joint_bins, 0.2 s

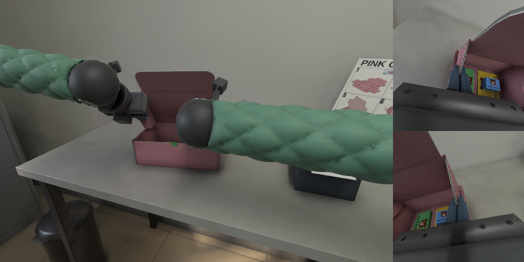R joints 61 47 -84 128 -4 -78 87, 738 -113 120, 93 6 -36, 5 -100 -3, 2. L joints 83 42 -101 129 21 -88 101, 719 102 136, 81 8 -59, 11 -99 2, 2. Torso joints 658. Base. Camera 225 -213 321, 88 27 -39, 28 -96 -3

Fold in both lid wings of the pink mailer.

129 130 126 128 126 132 124 1 129 129 126 129 127 130 123 1 128 128 128 128
